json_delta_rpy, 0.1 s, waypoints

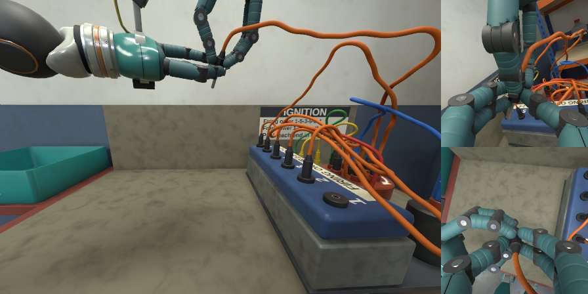R 488 -29 1166, 31 24 -92, 21 -96 -18, 10, tips 0 -15 146, 12 12 147, -12 12 147. L 495 -16 1147, 40 -92 1, -82 -36 -45, 9, tips 0 15 145, 12 -10 146, -12 -12 146. Base. Head -4 13. Camera 201 -7 1070, 97 -7 -23, -7 -100 0

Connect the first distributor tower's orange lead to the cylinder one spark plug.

{"right": {"position": {"x": 0.2, "y": -0.1, "z": -1.1}, "grip": 0.06, "thumb": {"thumb_x": 0.0, "thumb_y": 0.3, "thumb_z": -0.4}, "index": {"index_x": 0.0, "index_y": -6.0, "index_z": -0.5}, "middle": {"middle_x": 0.0, "middle_y": -0.4, "middle_z": -0.7}}, "left": {"position": {"x": 0.1, "y": 1.2, "z": -0.4}, "rotation": {"roll": -0.1, "pitch": 0.0, "yaw": 0.0}, "grip": 0.00, "thumb": {"thumb_x": 0.0, "thumb_y": -9.5, "thumb_z": -3.9}, "index": {"index_x": 0.0, "index_y": 7.0, "index_z": -2.9}, "middle": {"middle_x": 0.0, "middle_y": 7.9, "middle_z": -3.4}}, "base": {"forward": 0.8, "left": -0.5, "turn_left": 0.0}}
